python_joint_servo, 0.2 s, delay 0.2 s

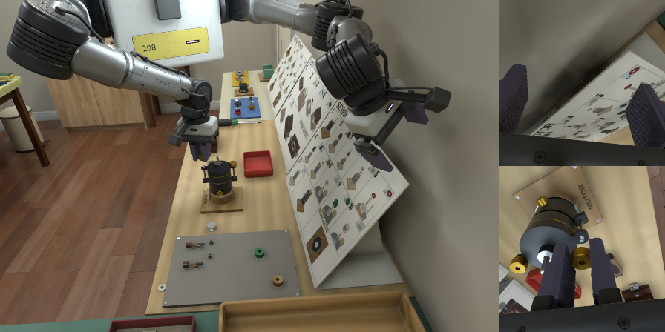R joints 94 7 -125 125 72 -59 -24, 296 -6 963, 0 0 -100, -57 -82 0, 18. L joints 83 18 -82 56 46 -107 -139, 702 253 1131, 11 60 -79, 21 -79 -57, 94. Torso joints 523. Base. Camera 1088 -167 1415, -79 30 -53, 38 92 -5
right.servo_j([1.641, 0.128, -2.188, 2.181, 1.255, -1.034, -0.412])
right.gripper.move(0.018)
left.servo_j([1.455, 0.314, -1.425, 0.971, 0.805, -1.871, -2.420])
left.gripper.move(0.094)
torso.move(0.523)
base.move(0.000, 0.000, 0.000)

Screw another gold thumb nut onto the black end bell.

right.servo_j([1.609, 0.121, -2.208, 2.157, 1.221, -1.027, -0.407])
right.gripper.move(0.000)
